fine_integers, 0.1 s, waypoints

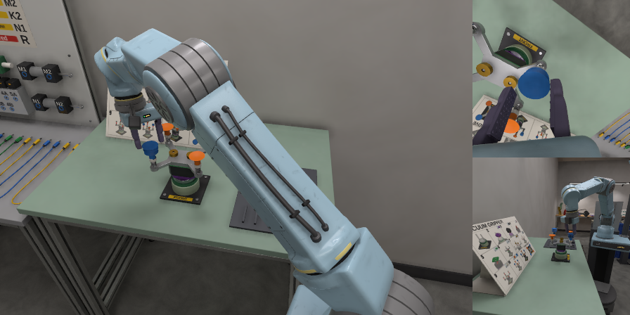R 635 -179 202, -17 11 -98, 49 87 2, 46. Base. Camera 149 261 651, 35 -70 -62, -89 -46 2
63549,-17857,20225,-7457,-28528,-997,4642,0,0,0

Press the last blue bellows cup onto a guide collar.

63445,-17725,23320,-7456,-28528,-1022,4642,-4,5,0
